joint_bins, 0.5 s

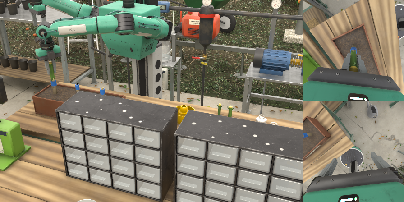R joints 129 51 -100 103 -61 105 -111, 507 -276 358, -1 0 -100, -26 -96 0, 110. L joints 111 5 -108 62 115 -87 -60, 691 -15 214, 0 0 -100, -92 39 0, 20. Torso joints 602. Base. Camera 1763 1314 909, -73 -50 -47, -55 83 -2

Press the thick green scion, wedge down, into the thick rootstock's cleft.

128 128 128 128 128 128 128 255 125 129 128 131 125 131 130 41 128 128 128 128
